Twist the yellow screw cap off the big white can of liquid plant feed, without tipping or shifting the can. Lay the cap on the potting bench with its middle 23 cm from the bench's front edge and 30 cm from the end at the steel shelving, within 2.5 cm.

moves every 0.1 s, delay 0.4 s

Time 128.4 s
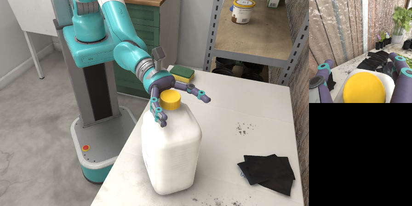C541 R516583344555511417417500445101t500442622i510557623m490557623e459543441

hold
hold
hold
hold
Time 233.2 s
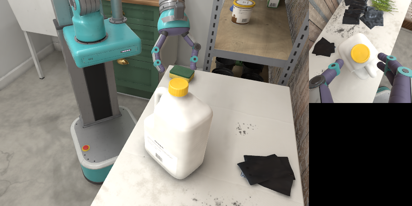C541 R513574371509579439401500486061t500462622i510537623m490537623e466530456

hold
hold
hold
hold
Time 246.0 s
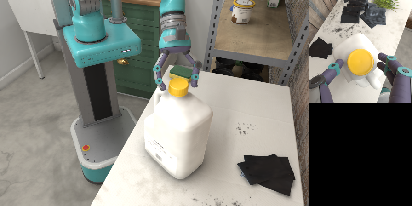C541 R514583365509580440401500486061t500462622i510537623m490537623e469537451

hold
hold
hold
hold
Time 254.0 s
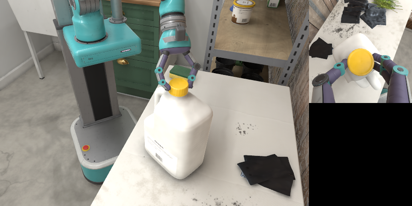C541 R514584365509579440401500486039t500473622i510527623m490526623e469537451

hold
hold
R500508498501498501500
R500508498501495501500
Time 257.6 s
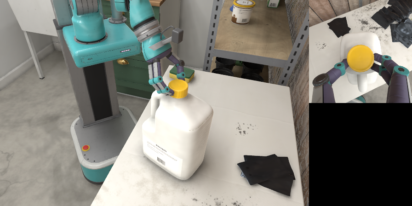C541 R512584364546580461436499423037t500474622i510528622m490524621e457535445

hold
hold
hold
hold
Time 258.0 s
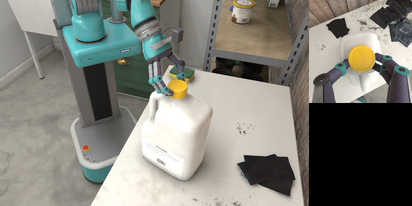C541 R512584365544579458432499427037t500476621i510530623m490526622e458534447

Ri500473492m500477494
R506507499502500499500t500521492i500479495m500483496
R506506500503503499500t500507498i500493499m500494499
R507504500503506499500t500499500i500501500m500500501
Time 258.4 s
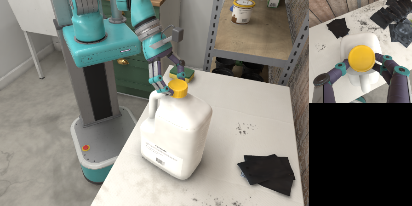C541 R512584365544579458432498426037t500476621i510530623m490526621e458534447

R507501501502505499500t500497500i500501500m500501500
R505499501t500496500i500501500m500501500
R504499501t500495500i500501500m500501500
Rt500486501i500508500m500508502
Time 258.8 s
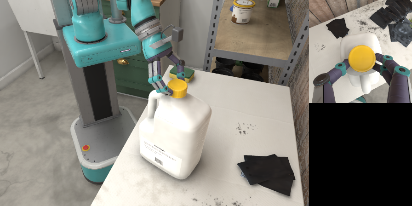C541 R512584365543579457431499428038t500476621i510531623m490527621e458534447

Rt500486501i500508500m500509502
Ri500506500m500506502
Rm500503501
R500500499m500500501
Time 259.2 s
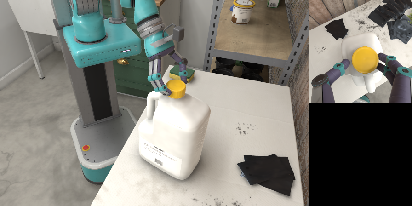C541 R513583365541580457428500431049t500473621i510538623m490534621e458533448

Ri500498500
Ri500496500m500497500
Ri500494500m500497500
Rm500496500
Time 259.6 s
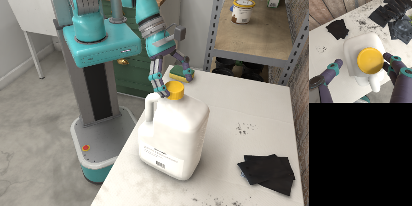C541 R514583365542580457428500431072t500459622i510547623m490545623e459533448

Ri500495500
R501500501m500497500
Ri500496500m500497500
Ri500495500m500496500
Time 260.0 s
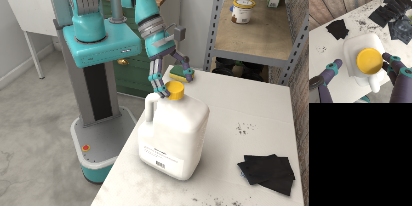C541 R513583365542580457428500431071t500459622i510544623m490544623e458533447

Ri500495501
R501500501i500495501
Ri500494501m500496500
hold
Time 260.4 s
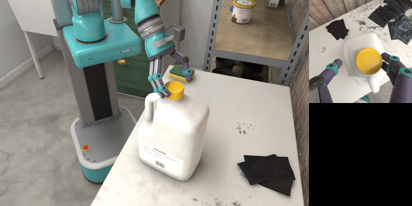C541 R513583365542580457428500431070t500459622i510543623m490543623e458533447

Ri500494500
Ri500494500m500496500
Ri500493500
Rm500495500
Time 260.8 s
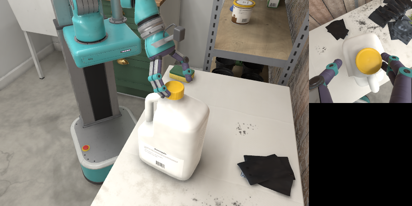C541 R513583365542580457428500431069t500459622i510543623m490542623e458533447

hold
hold
Ri500493500
hold
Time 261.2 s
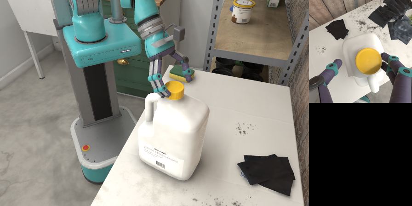C541 R513583365542580457428500431069t500459622i510542623m490542623e458533447

hold
Ri500492500
hold
Rm500495500
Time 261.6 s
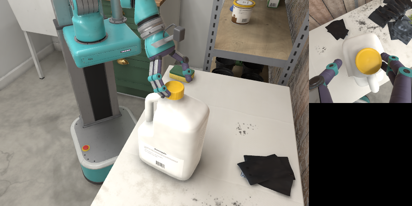C541 R513583365542580457428500431069t500459622i510542623m490542623e458533447

hold
hold
Ri500492499
Rm500495500
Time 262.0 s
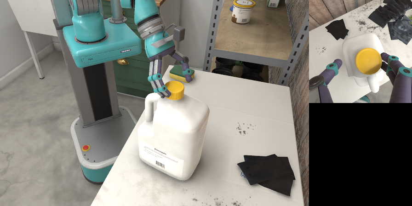C541 R513583365542580457428500431068t500459622i510542623m490542623e458533447

Ri500491500
hold
Rm500495500
hold
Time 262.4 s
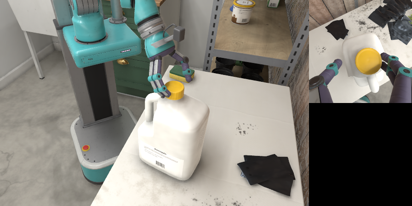C541 R513583365542580457428500431068t500459622i510541623m490542623e458533447

hold
hold
hold
hold
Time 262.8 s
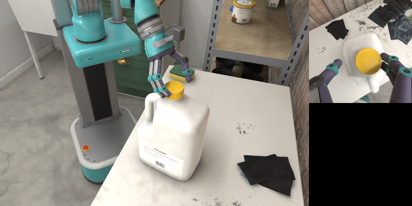C541 R513583365542580457428500431068t500459622i510541623m490541623e458533447

Ri500491500
hold
hold
hold
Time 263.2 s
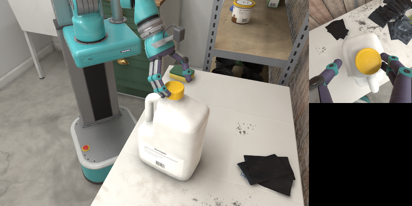C541 R513583365542580457428500431068t500459622i510541623m490541623e458533447

hold
hold
hold
Ri500490500
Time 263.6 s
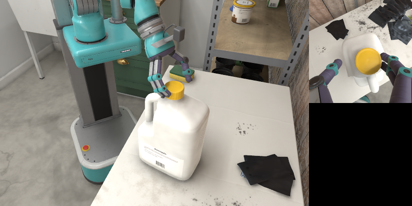C541 R513583365542580457428500431068t500459622i510541623m490541623e458533447

hold
hold
hold
hold
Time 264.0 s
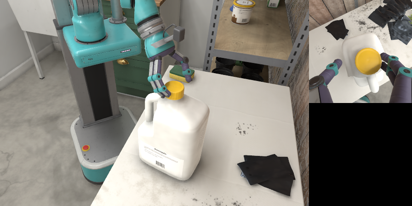C541 R513583365542580457428500431068t500459622i510541623m490541623e458533447

hold
hold
hold
hold
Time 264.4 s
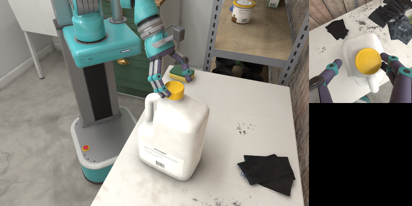C541 R513583365542580457428500431068t500459622i510541623m490541623e458533447

hold
hold
hold
hold
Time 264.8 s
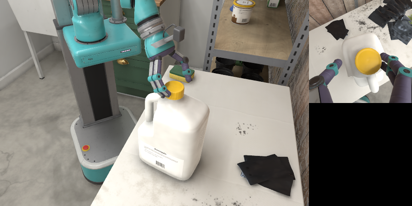C541 R513583365542580457428500431068t500459622i510541623m490541623e458533447

hold
hold
hold
hold
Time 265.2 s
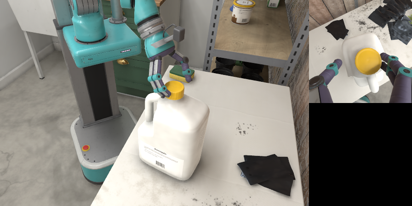C541 R513583365542580457428500431068t500459622i510541623m490541623e458533447

hold
hold
Rm500495501
hold
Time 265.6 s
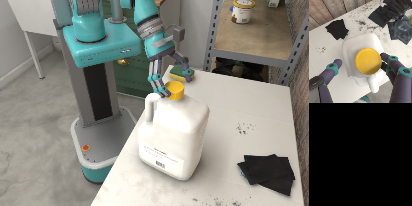C541 R513583365542580457428500431068t500459622i510541623m490541623e458533447

hold
hold
hold
hold
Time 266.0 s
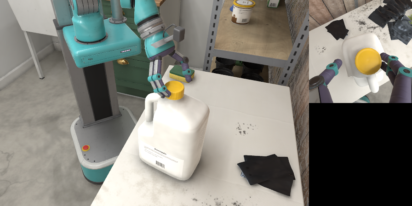C541 R513583365542580457428500431068t500459622i510541623m490541623e458533447

hold
Ri500490501m500496500
hold
hold
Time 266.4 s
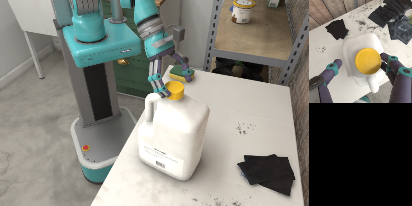C541 R513583365542580457428500431068t500459622i510541623m490541624e458533447

Ri500490500
Rm500496499
hold
Ri500490499
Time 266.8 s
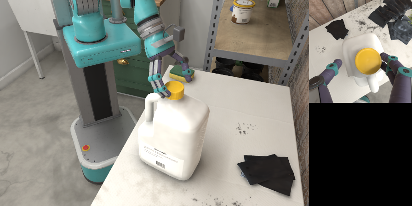C541 R513583365542580457428500431068t500459622i510541624m490541624e458533447

hold
hold
hold
hold
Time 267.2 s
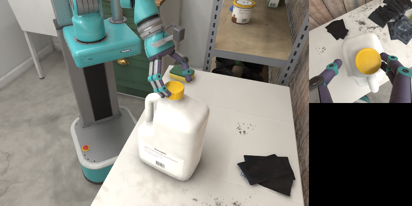C541 R513583365542580457428500431068t500459622i510541624m490541623e458533447

hold
hold
hold
Ri500491500m500497501
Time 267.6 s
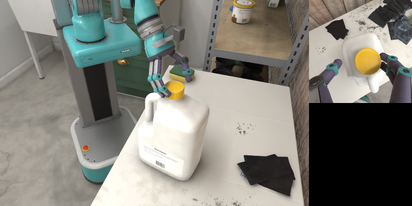C541 R513583365542580457428500431067t500459622i510540623m490541623e458533447

hold
Ri500492500
hold
Rm500497500
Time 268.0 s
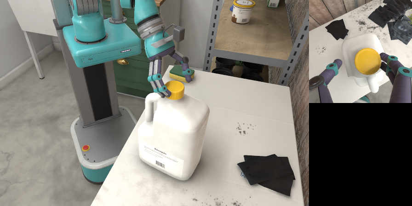C541 R513583365542580457428500431067t500459622i510540623m490541623e458533447

hold
hold
Ri500491499
Rt500495500i500496500m500502500
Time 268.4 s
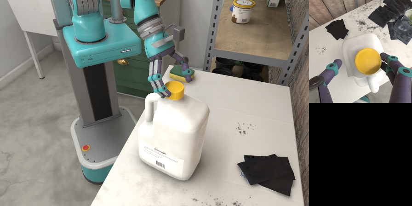C541 R513583365542580457428500431068t500459622i510541623m490541623e458533447

R501500500t500494500i500498500m500504500
R499500499i500499500m500505500
R497500497t500497500i500499501m500504500
R496500495i500500501m500502500
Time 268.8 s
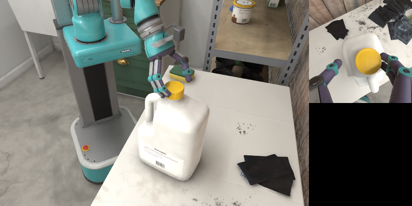C541 R513583365542580457428500431068t500459622i510541623m490542623e458533447

R496500495i500503500
R496500496i500504500
R496500497i500504499
hold
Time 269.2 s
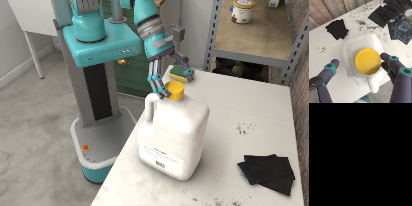C541 R513583364542580457428500431076t500453622i510542623m490546623e458534447

R499500498i500502500
R501500499
hold
R500500501
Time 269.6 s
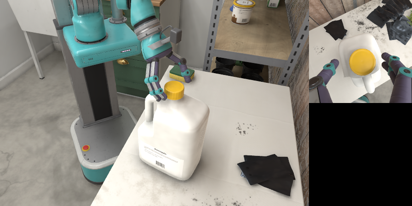C541 R511583362542580457428500431079t500453622i510545623m490547623e457535446

hold
hold
hold
hold
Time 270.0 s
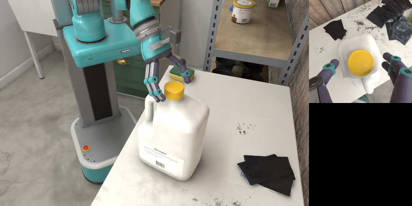C541 R511583362542580457428500431080t500453622i510547623m490547623e458535445

hold
hold
hold
hold
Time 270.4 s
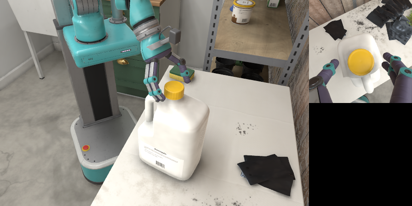C541 R511583362542580457428500431080t500453622i510547623m490547623e458535445

hold
hold
hold
hold
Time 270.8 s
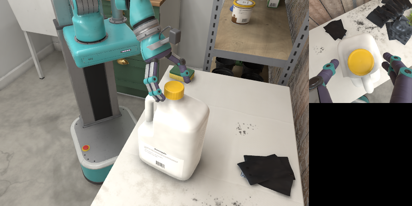C541 R511583362542580457428500431080t500453622i510547623m490547623e458535445

hold
hold
hold
hold
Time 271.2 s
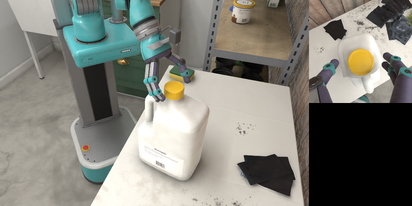C541 R511583362542580457428500431080t500453622i510547623m490547623e458535445

hold
hold
hold
hold
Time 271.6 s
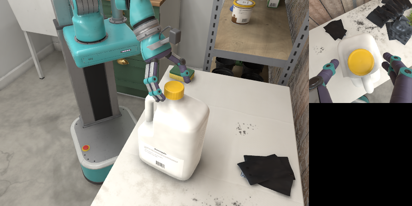C541 R511583362542580457428500431080t500453622i510547623m490547623e458535445

hold
hold
hold
hold
